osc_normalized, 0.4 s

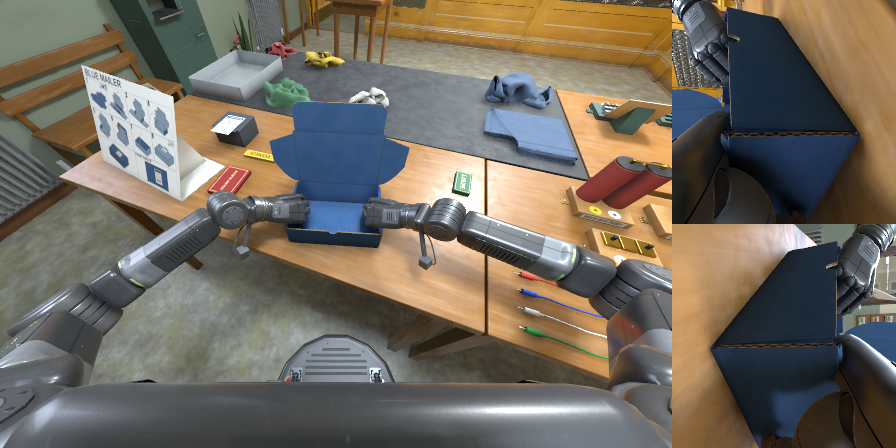R 474 -104 24, 66 11 -74, -4 99 11, 7, tips 13 20 124, 20 41 122, 4 43 123, -12 47 121, -27 49 109. L 488 105 23, 65 -15 -75, 12 99 -9, 8, tips 12 -20 124, 20 -42 123, 5 -43 124, -12 -47 121, -28 -49 110. Base. Head 0 53. Camera 79 -1 550, 58 0 -82, 0 -100 0

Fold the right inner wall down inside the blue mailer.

[0.013, 0.020, 0.132, 0.008, 0.065, -0.008, 1.00, 0.000, 0.000, 0.000, 0.000, 0.000, 0.000, 0.000, -0.001, 0.007, 0.000, 0.000, 0.000, 0.000, 0.000, 0.000, 0.031, 0.004, 0.048, 0.033, 0.026, 0.041, 1.00, 0.000, 0.000, 0.000, 0.000, 0.000, 0.000, 0.000, 0.000, 0.000, 0.000, 0.000, 0.000, 0.000, 0.000, 0.000, 0.000, 0.001, 0.001, 0.000, 0.000]
